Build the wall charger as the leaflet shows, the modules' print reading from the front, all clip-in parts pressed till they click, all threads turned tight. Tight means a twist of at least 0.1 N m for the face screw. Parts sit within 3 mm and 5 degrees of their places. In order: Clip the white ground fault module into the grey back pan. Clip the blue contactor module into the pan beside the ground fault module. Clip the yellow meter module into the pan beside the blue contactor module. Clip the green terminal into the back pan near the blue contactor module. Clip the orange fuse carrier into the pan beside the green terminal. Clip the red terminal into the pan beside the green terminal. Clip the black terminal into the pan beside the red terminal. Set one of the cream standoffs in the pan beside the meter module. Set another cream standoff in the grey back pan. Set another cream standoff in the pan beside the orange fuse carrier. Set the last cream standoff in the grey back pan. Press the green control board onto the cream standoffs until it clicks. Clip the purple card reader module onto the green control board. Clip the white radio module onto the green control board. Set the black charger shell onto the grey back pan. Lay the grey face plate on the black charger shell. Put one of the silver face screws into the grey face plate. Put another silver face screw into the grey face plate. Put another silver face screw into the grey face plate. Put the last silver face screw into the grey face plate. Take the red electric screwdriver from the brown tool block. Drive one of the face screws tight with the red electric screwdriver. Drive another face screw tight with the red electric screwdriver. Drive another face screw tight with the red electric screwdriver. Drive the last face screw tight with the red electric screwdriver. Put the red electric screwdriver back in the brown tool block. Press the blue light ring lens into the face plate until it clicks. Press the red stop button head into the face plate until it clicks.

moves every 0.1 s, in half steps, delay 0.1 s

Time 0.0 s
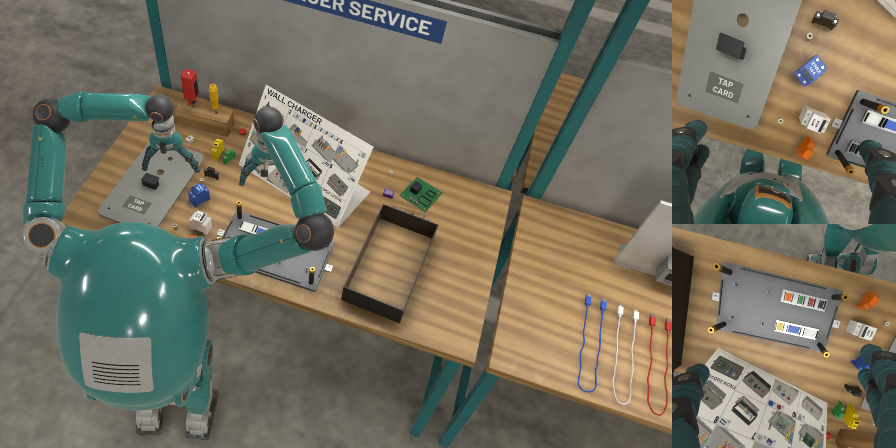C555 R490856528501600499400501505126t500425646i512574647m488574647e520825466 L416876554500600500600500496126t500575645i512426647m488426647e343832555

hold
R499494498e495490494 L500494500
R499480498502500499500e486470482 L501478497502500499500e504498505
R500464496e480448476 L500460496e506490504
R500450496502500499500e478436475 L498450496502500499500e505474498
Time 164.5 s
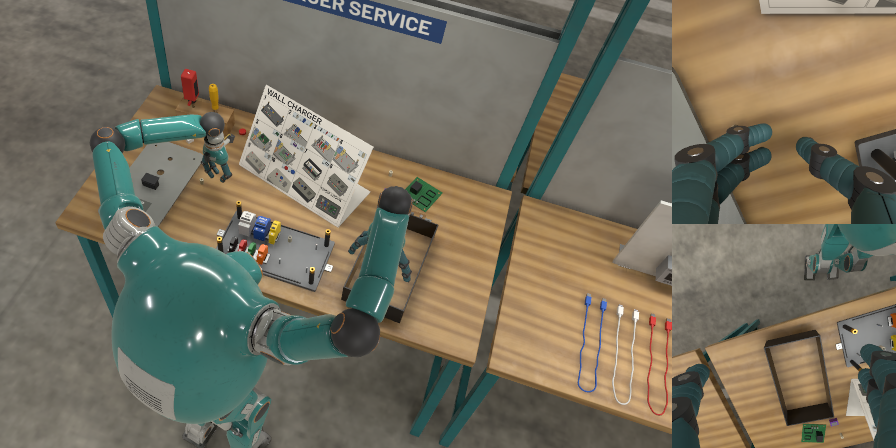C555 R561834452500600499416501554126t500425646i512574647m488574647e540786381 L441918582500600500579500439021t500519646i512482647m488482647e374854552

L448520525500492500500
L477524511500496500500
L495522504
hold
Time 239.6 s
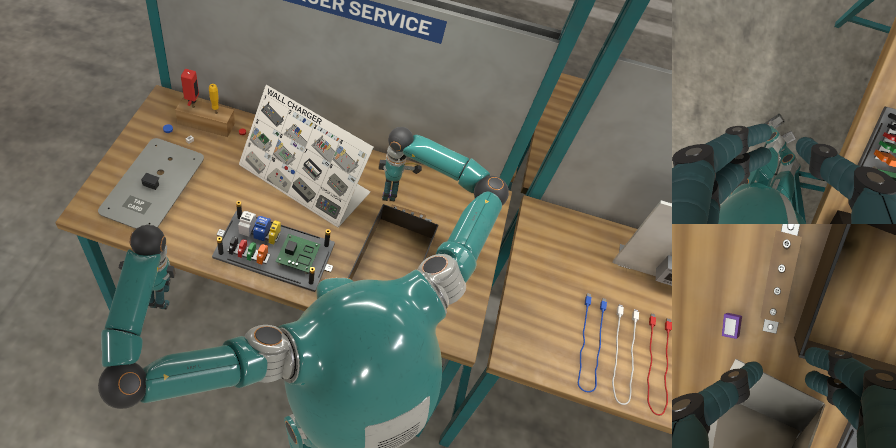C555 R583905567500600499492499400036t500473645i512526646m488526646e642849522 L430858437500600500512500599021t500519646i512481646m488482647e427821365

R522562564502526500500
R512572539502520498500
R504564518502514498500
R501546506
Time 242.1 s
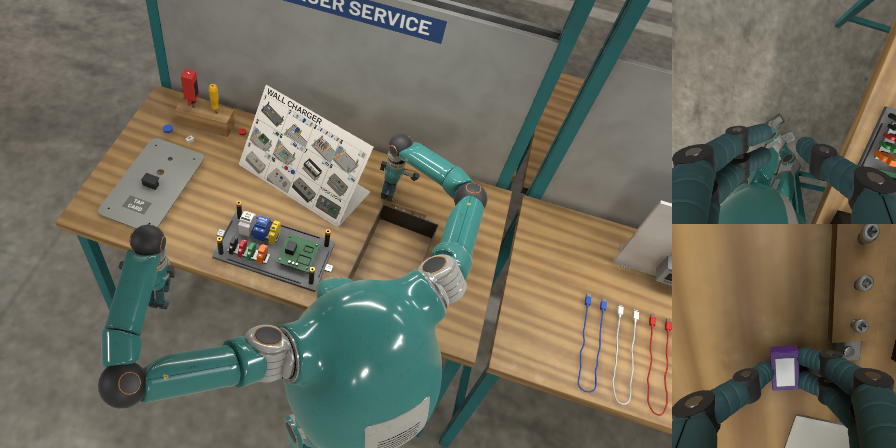C555 R587932584500600500469500405017t500484644i512518646m488518646e632862525 L430858437500600500512500599021t500519646i512481646m488482647e427821366

Rt500538474
R500490500
R502474496
R508454483500498502500
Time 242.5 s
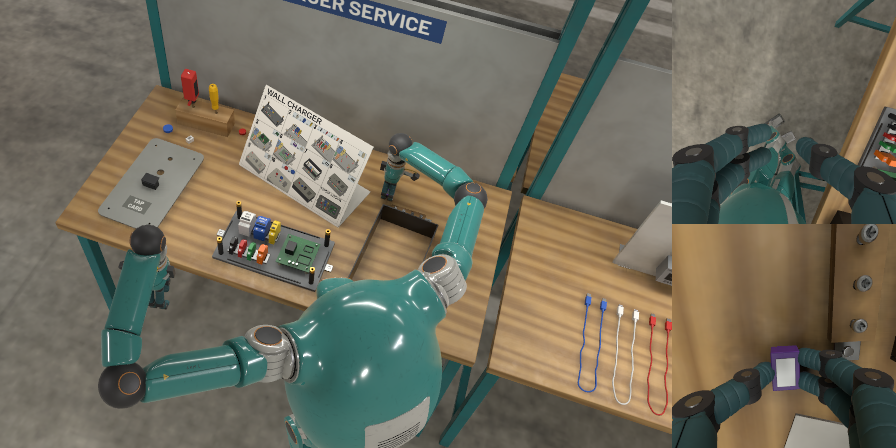C555 R587931584500600500469500405017t500484644i512518646m488518646e632862525 L430858437500600500512500599021t500519646i512481646m488482647e427821366

R518436461500496500500e546454482
R523426442500484500500
R522426434500464500500
R511432429498446500500
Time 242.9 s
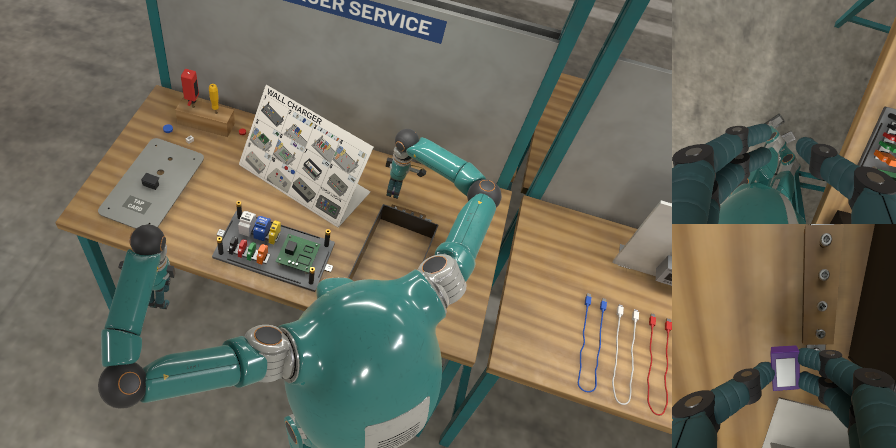C555 R590918576500600500475500403017t500484644i512518646m488518646e642853522 L430858437500600500512500599021t500519646i512481646m488482647e427821365

R489438423498436500500
R463452422498428500500
R440470428500422500500
R426486437500418500500
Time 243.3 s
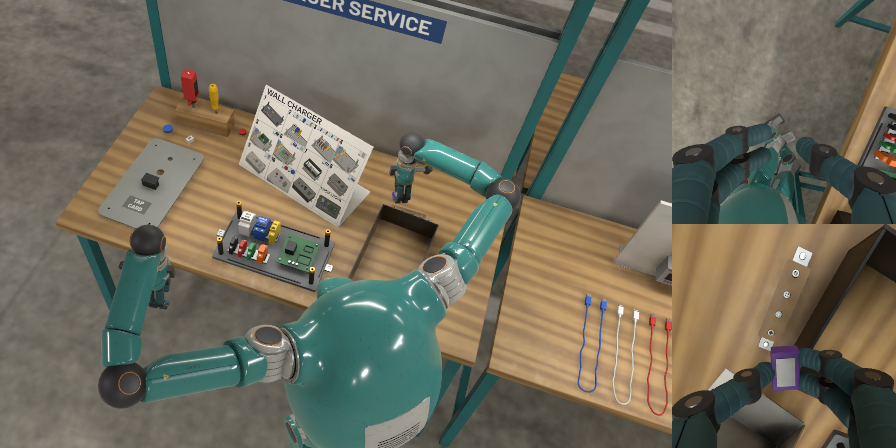C555 R589905559500600500521500402017t500484644i512518646m488518646e649845516 L430858437500600500512500599021t500519646i512481646m488482647e427821366

R421496442498416500500
R421500446498418500500
R422500451500418500500
R424500451500416502500
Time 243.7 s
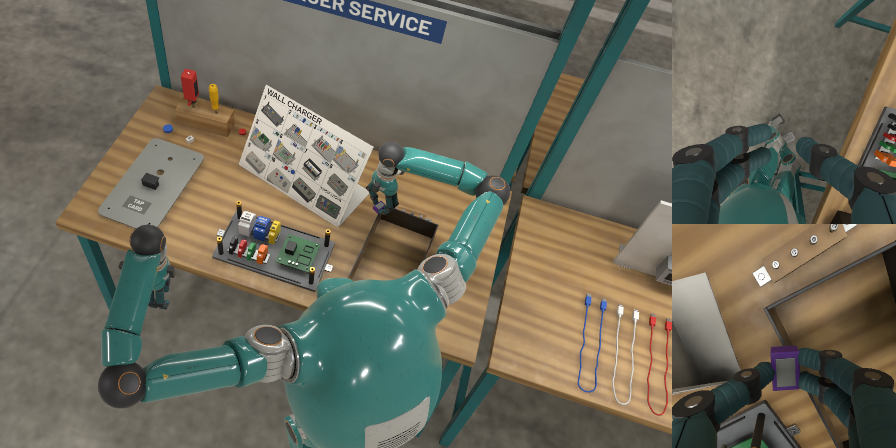C555 R572903546500600500575500434017t500484644i512518646m488518646e642848521 L430859437500600500512500599021t500519646i512481646m488482647e427821366

R424500451500416502500
R424500449500416500500e435510526
R422500449500416500500e429508526
R420498448500416502500
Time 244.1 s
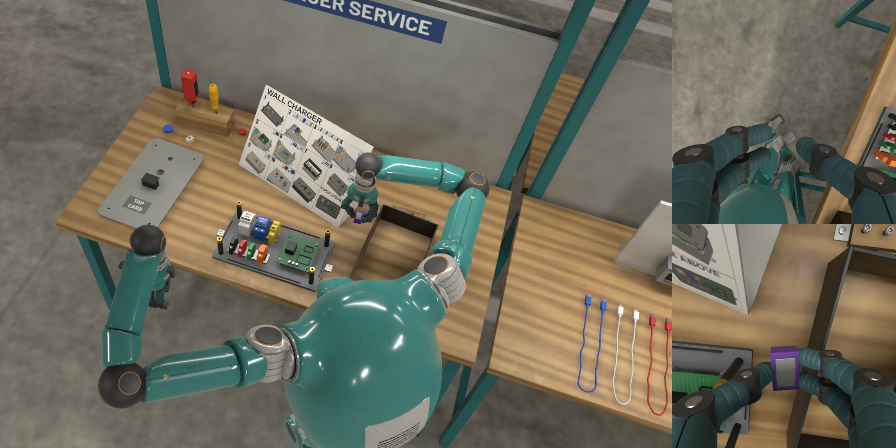C555 R555903535500600500600500492017t500484644i512518646m488518646e629851527 L430858437500600500512500599021t500519646i512481646m488482647e427821366

R421500446500416502500
R419500446500418500500
R415502444500420500500t500538475i500465481
R415512444500424502500
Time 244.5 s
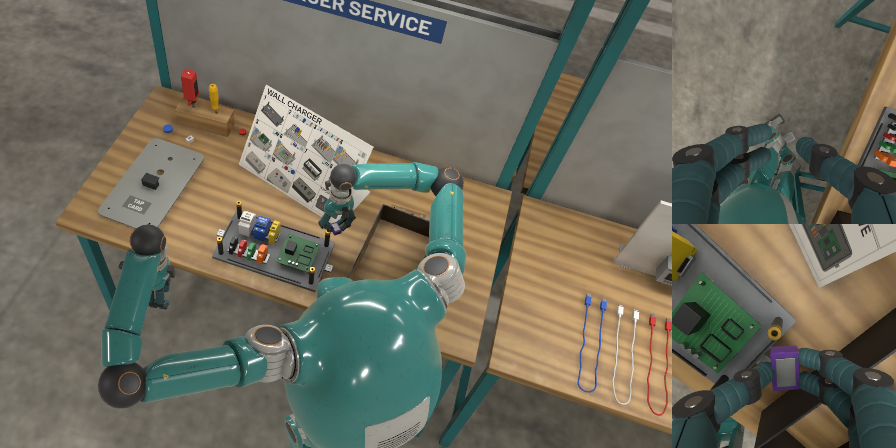C555 R537903523500600500584500553017t500484644i512518646m488518646e611854532 L430858437500600500512500599021t500519646i512481646m488482647e427821366

R419528446500430502500
R436546458500440500500
R460560474502454500500
R481558486500470502500
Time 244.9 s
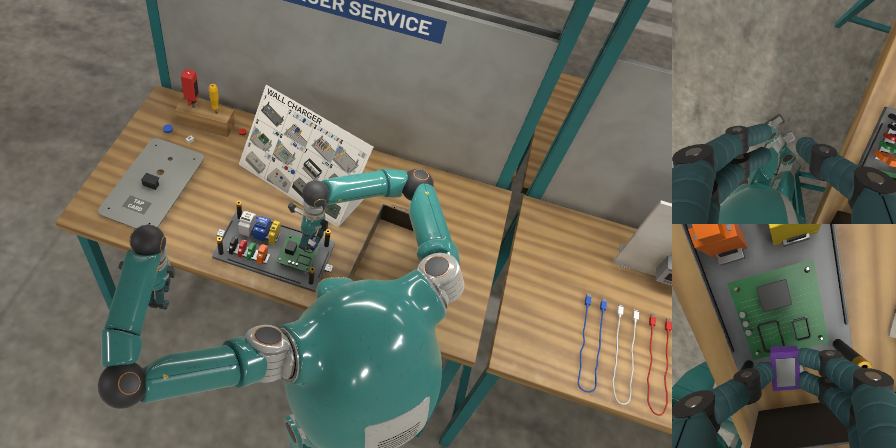C555 R520909512500600500545500589017t500484644i512518646m488518646e592858531 L430858437500600500512500599021t500519646i512481646m488482647e427821366

R494542495500484502500
R498524500
R500510500
R500502498500500500500
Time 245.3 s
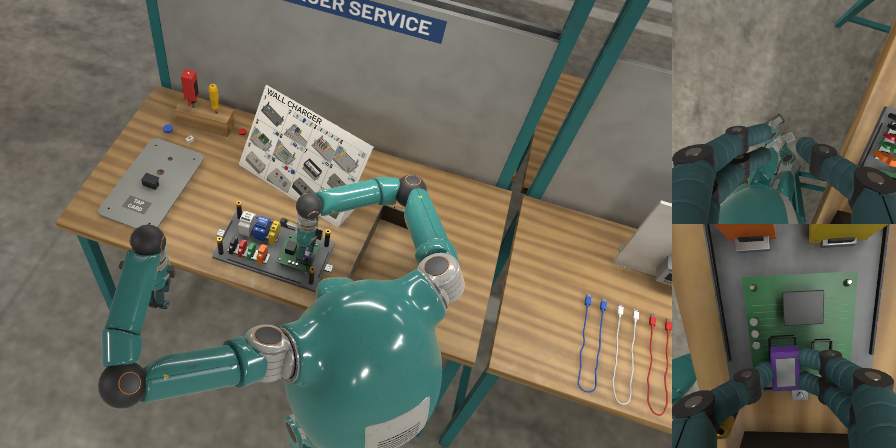C555 R518919510499600500531500595017t500484644i512518646m488518646e590863530 L430858437500600500512500599021t500519646i512481646m488482647e427821365

hold
hold
R500502500
R498506500502500498500
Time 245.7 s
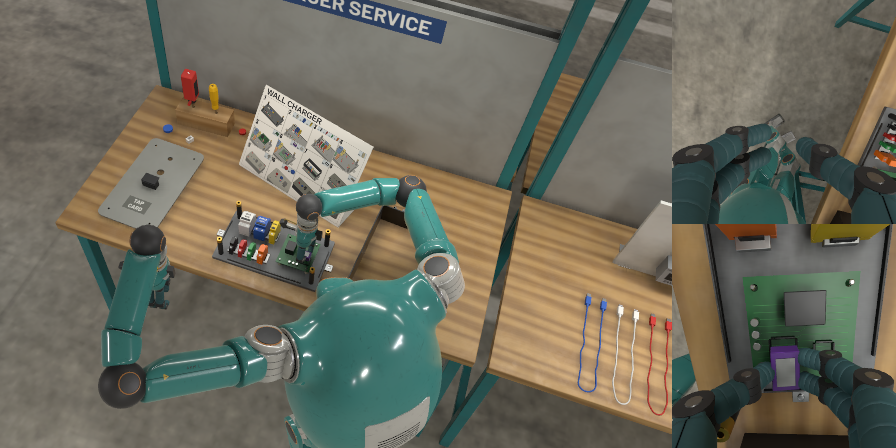C555 R518919510499600500531500595017t500484644i512518646m488518646e589864530 L430858437500600500512500599021t500519646i512481646m488482647e427821365

R498510498504500496500
R498512498t500537476i500465480
R498512500502498498500
R498510500
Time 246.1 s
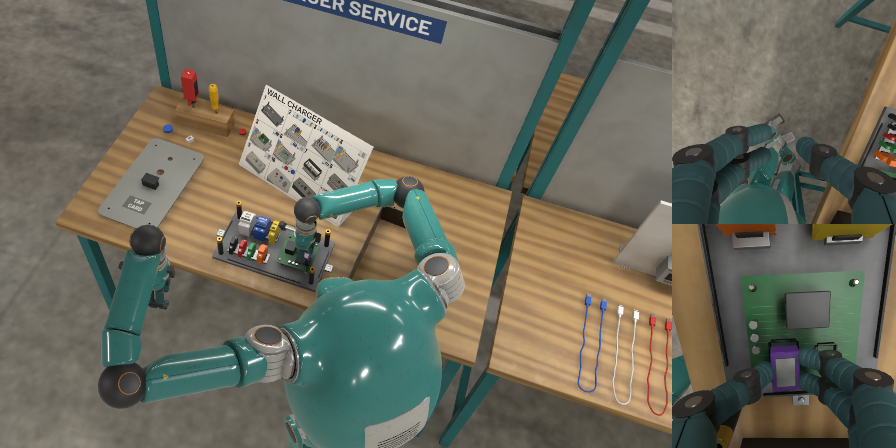C555 R517921510501600502531498595017t500484644i512518646m488518646e588864530 L430858437500600500512500599021t500519646i512481646m488482647e427821365

R500510500
R500512500
R500512500
R500510500
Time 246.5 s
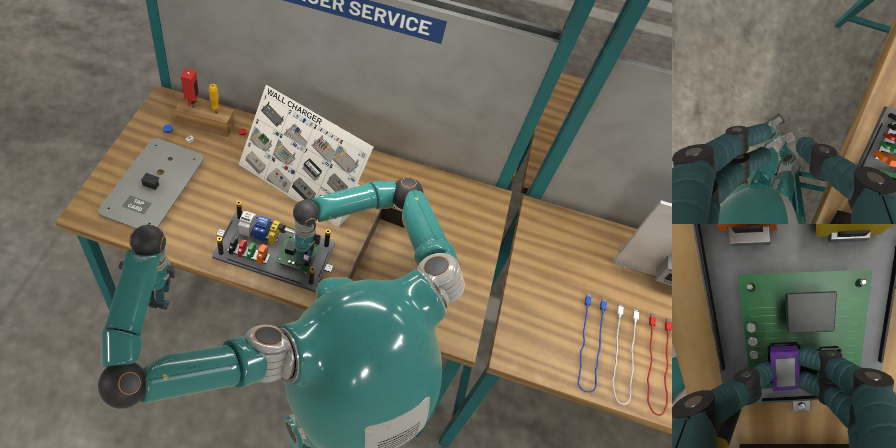C555 R517924510502600502530497595017t500484644i512518646m488518646e588865530 L430858437500600500512500599021t500519646i512481646m488482647e427821365

R500512500
R500516500
R500520500
R500526500t500539473i500467483m500466482
R502530500
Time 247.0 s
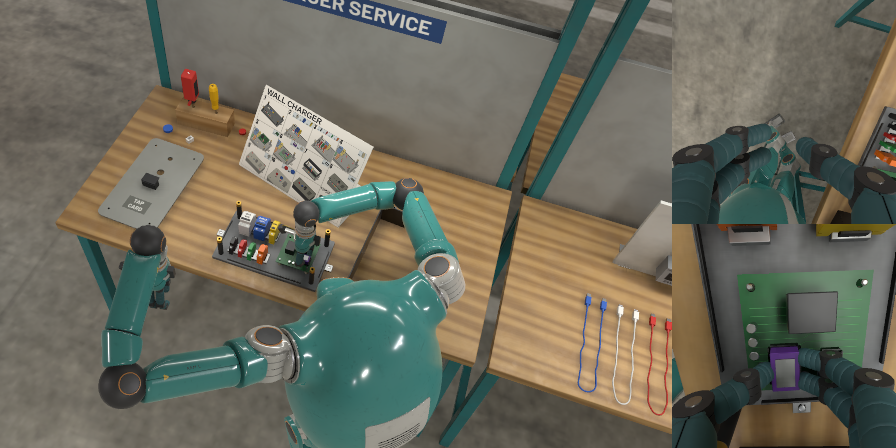C555 R517924510501600503530497595016t500484644i512518645m488518646e588866530 L430858437500600500512500599021t500519646i512481646m488482647e427821366

R502532502
R498502502500500500500 L498502504
R500500502498500500500
hold
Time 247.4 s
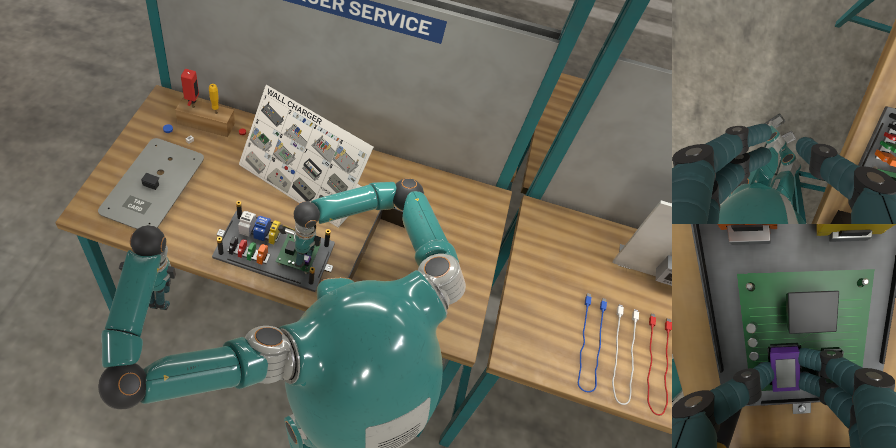C555 R517924509501600504530496595016t500484644i512518645m488518646e587866530 L430859437500600500512500599021t500519646i512481646m488482647e427821366

hold
hold
hold
Rt500537476i500468485m500467484
